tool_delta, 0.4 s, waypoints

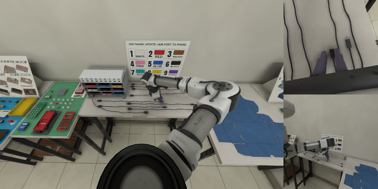R 144 591 472, 50 87 0, -2 1 -100, 21. Base. Head 0 49. Camera 620, 0 75 66, 100 0 0

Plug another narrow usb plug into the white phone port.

R496498507499500499500 E499500
